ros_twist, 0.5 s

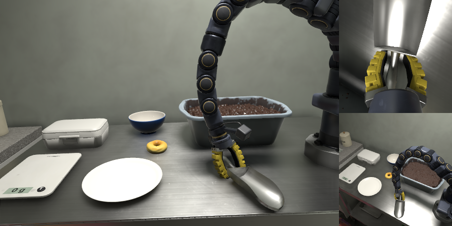R 326 70 22, -32 19 -93, 89 39 -23, 32. Camera 481 594 330, 0 -96 -28, -100 1 -4

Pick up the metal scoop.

twist: {linear: {x: 0.001, y: 0.002, z: -0.001}, angular: {x: 0.01, y: 0.00, z: 0.00}}
gripper: {position: 0.000}
